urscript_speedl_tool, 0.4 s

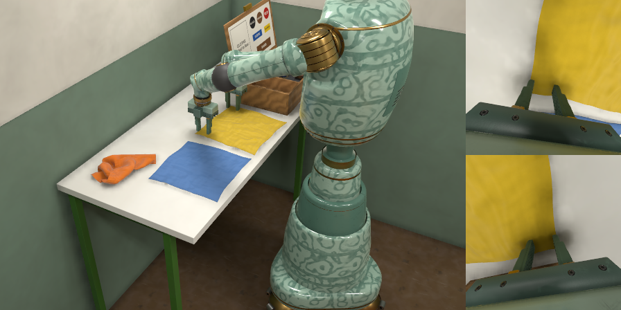R -2 1054 1880, 0 100 0, -86 0 52, 37. L -118 1053 1691, 0 100 0, 87 1 -49, 37. Base. Camera 1075, 0 57 82, 100 0 0

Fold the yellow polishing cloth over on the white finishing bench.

speedl(in_tool([0.001, -0.001, 0.014, 0.00, 0.00, 0.00]), a=5) # right
rq_move(169) # right
speedl(in_tool([0.000, 0.000, 0.013, 0.00, 0.00, 0.00]), a=5) # left
rq_move(170) # left
set_base([0.000, 0.000, 0.000])
